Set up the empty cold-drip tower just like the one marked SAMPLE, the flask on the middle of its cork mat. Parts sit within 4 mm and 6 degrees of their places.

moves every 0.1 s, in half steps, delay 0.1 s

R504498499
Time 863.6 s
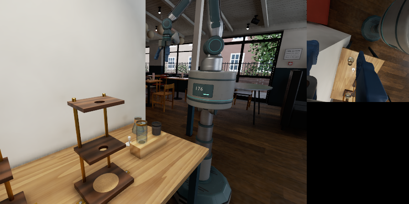C515 R523494540500600500578500438090e593366530

R504502499
R503510500e500512500
R503522500e503526500
R504534499e503538500
R504542499e498542501
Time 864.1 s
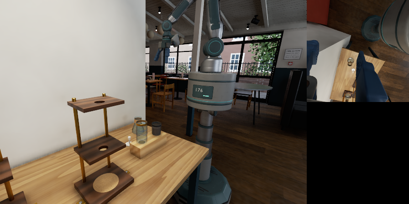C515 R523498540500600500578500438090e593368530

R503552500e491544501
R504548502e494544502
R504542502e500542500
R503536500e503542500
R504538499e502542499
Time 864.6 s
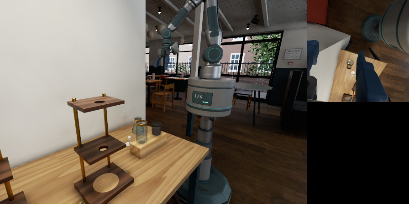C515 R523511541500600500578500438090e592380530

R503540500e500542500
R503540500e500542500
R503540500e500542500
R503538500e502542499
R504540499e500542500
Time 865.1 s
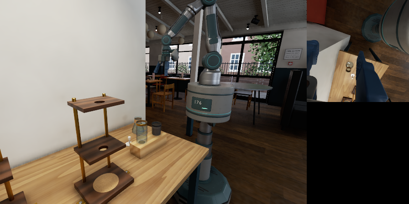C515 R523522540500600500578500438090e592391530

R504538499e503542500
R503540500e500542500
R503540500e500542500
R503536500e504542499
R503526500e513542498
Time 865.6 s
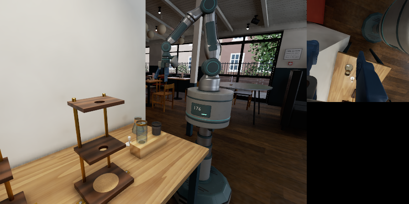C515 R523534540500600500578500438090e592403530

R504514499e510528498
hold
hold
hold
R503500500
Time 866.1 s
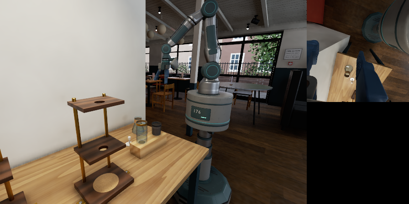C515 R523536540500600500578500438090e593408530

hold
R499502496500500500494
R492508481500502500500
R484518463500506500483
R474526445500510500500
R463532430500512500483
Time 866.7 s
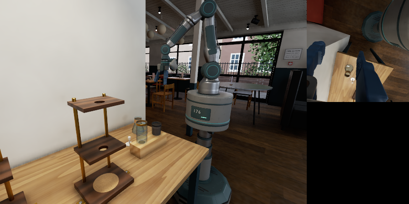C515 R521539536500600500577500436071e590409530

R456538421498514501500
R455542415498518501483
R453542413500520503500
R454540410500518503491
R452540411497518502500
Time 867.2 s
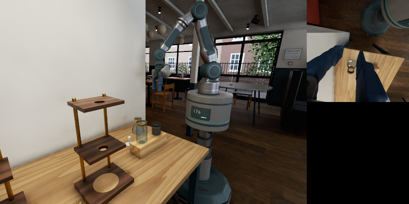C515 R509549515500600501567501425040e572414523

R453542413497518502500
R453544413498518501500
R452542411498516501500
R451542412498516501500
R452542414497516502500
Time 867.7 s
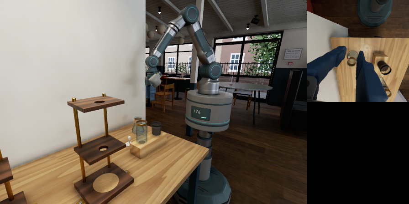C515 R496561492501600501554501416032e554424510

R453544413497516502500
R455546415498516501500
R452546414498516501500
R452546414500516503500
R453548416500516503500
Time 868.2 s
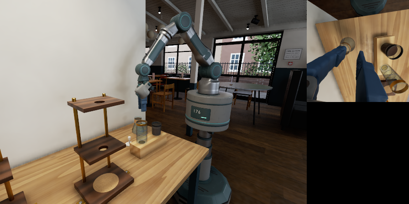C515 R483574469501600501541500409032e541439496

R456550416497516502500
R455552419497516502500
R456554423498514501500
R462554432498514501500
R470550447498512504500
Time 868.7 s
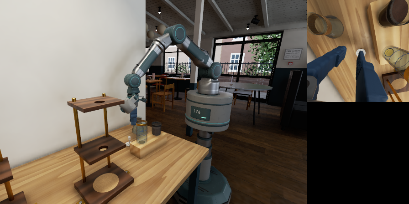C515 R471588447501600501527501404032e531459482

R481542467498510504500
R490528482
R495512493498502501500
hold
hold
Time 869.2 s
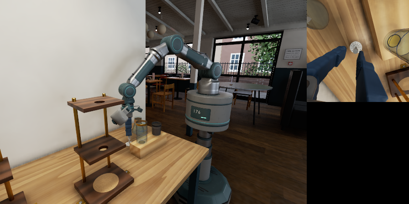C515 R466598438500600500520500402032e527472477

hold
hold
hold
R504494502
hold
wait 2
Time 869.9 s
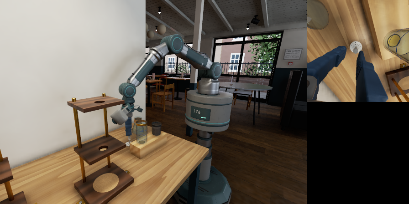C515 R466598438500600500520500402032e527471477

R508518497
R510538493
R509544496
R504536499500500500491
R501524504
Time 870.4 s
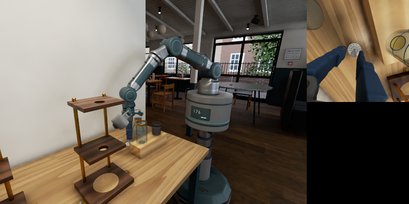C515 R467605438500600500520500402032e526476476

R501514509
R502504506
hold
hold
R503496500500500500477
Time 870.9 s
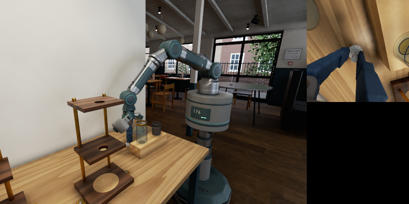C515 R467609439500600500520500402023e525478476

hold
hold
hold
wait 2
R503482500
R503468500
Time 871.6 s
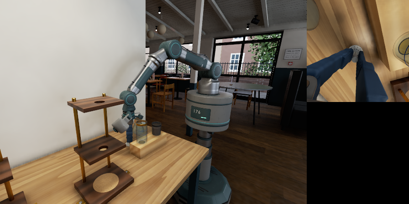C515 R467609439500600500520500402014e525478476

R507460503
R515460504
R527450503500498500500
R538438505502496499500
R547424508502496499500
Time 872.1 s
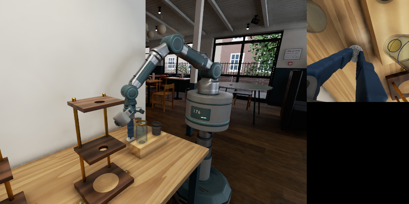C515 R469599439500600500520500402016e528469477

R554416511500496500500
R557410511500496500500
R557410511502494499500
R554420511502494499500
R553434509500496497500
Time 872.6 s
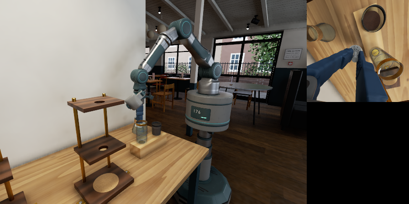C515 R483578442499600500525500403014e540448481

R553458506500496497500
R557480504
R564498501500498500500
R569504501
R560506502
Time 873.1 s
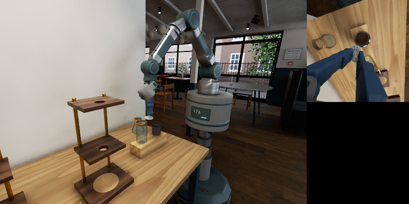C515 R497569443500600500528500404014e551437484

R543506502
R520502501
hold
R503498500
hold
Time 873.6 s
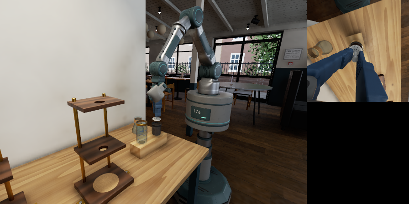C515 R506570443500600500528500404014e555434484

hold
hold
R501512502
R503526500
R503530500
R503526500
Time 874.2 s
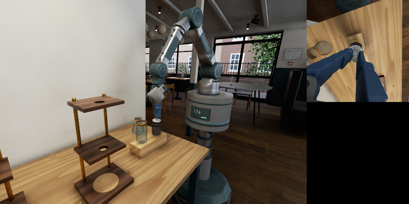C515 R506573443500600500528500404014e553436482

R501522502
R501520502
R503516500
R503514500
R503512500
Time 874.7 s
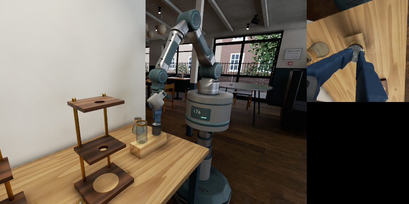C515 R506580443500600500528500404014e550439480

R501510502
hold
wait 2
R503500500500500500514
hold
hold
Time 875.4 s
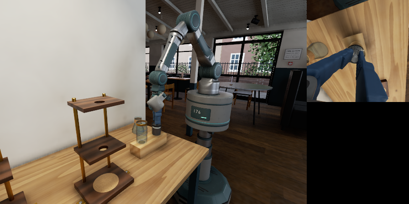C515 R506582443500600500528500404014e549441479

hold
hold
hold
hold
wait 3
R502480499
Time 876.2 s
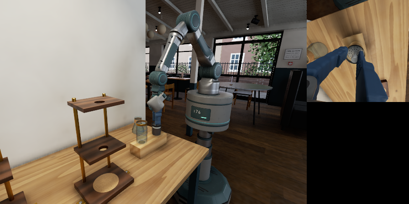C515 R506582443500600500528500404028e549441479

R503462498500500500506
R503448498497502502500
R502448499490504507511
R500464497483508514500
R499486496478512521508
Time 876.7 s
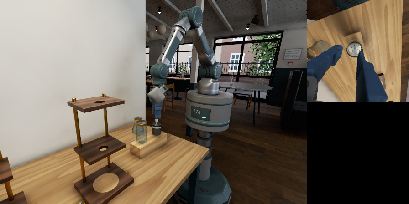C515 R506572442496600495526496404042e554435483

R501498494477514523500
R502498496477514523508
R505498497480512524500
R510500493482510523500
R513502494484508526509
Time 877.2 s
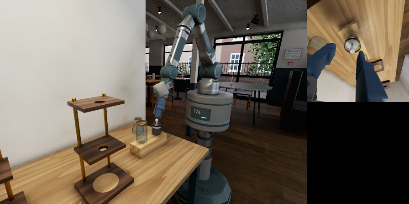C515 R507572441475594477517481403058e559429487

R513502498485508530500
R516504501487508534505
R522506497488506535500
R524508496494502536500
R524510496496500537500
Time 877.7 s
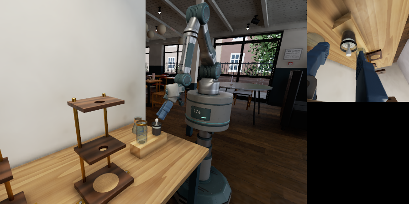C515 R511574439448579468518474405072e563431481

R522510497496500537500
R519512499498498538500
R517514500500496539500
R514516500502496538500
R511516502502496538500
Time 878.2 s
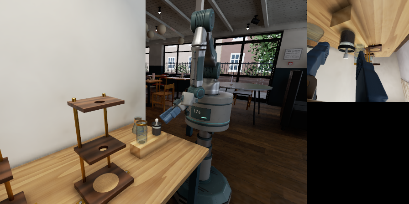C515 R516578438425557466528481406072e565444462

R507516503502496538500
R503518505502496538500
R501520504502498538500
R501522504500498534500
R499520506499498533500
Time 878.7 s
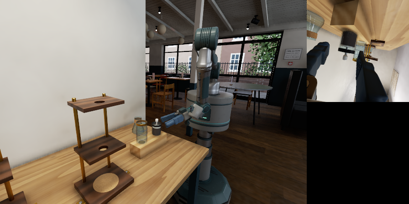C515 R518583439412531465535494407072e566468444

R497520507500498527500
R496524508499500520500
R497520507501500512500
hold
hold
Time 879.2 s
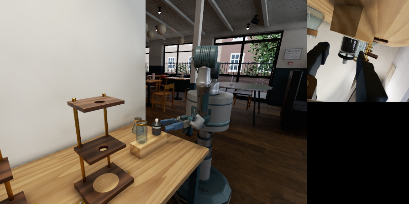C515 R517589440408514464537501407072e565490437

hold
hold
hold
R498500501
hold
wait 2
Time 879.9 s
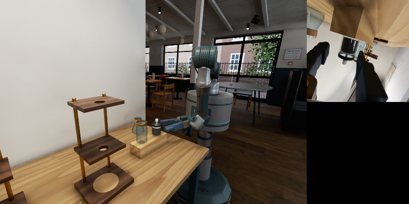C515 R517589440408514464537501407072e565490437

R482500495
R466502487
R455502485
R455502485
R462502488
